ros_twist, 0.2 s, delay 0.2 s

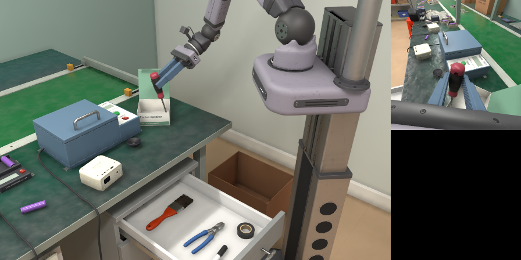R 458 -254 933, 74 38 -55, 39 -91 -11, 33. Camera 405 1030 1512, -6 -85 -52, -100 7 0

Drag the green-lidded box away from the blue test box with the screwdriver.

twist: {linear: {x: -0.151, y: 0.081, z: 0.005}, angular: {x: 0.02, y: -0.01, z: 0.09}}
gripper: {position: 0.000}
